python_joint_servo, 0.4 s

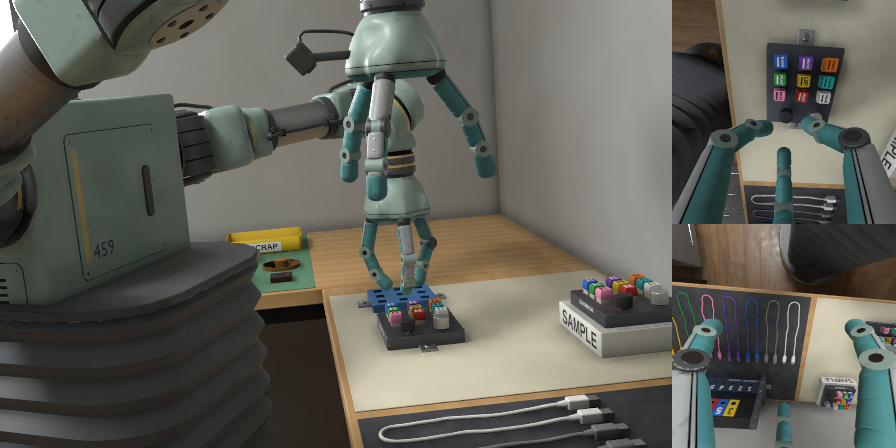R joints 116 14 -86 89 -108 124 125, 452 -18 286, 0 0 -100, 0 100 0, 142, tips 0 -82 147, 71 41 147, -71 41 147. L joints 100 64 -95 135 -120 109 94, 350 281 96, 0 0 -100, 52 86 0, 36, tips 0 31 149, 20 -12 148, -21 -12 148. Torso joints 280. Base. Camera 662 -716 374, -37 91 -18, 93 36 -9
right.servo_j([2.028, 0.253, -1.509, 1.557, -1.883, 2.167, 2.174])
right.gripper.move(0.142)
right.move_thumb(0.000, -0.082, 0.147)
right.move_index(0.071, 0.041, 0.147)
right.move_middle(-0.071, 0.041, 0.147)
left.servo_j([1.743, 1.115, -1.654, 2.355, -2.088, 1.907, 1.649])
left.gripper.move(0.036)
left.move_thumb(0.000, 0.031, 0.149)
left.move_index(0.020, -0.012, 0.148)
left.move_middle(-0.021, -0.012, 0.148)
torso.move(0.280)
base.move(0.000, 0.000, 0.000)

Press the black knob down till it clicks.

right.servo_j([2.029, 0.252, -1.510, 1.554, -1.883, 2.167, 2.172])
left.servo_j([1.929, 1.089, -1.575, 2.388, -1.919, 2.045, 1.652])
left.gripper.move(0.112)
left.move_thumb(0.000, 0.064, 0.147)
left.move_index(0.055, -0.032, 0.147)
left.move_middle(-0.055, -0.032, 0.147)
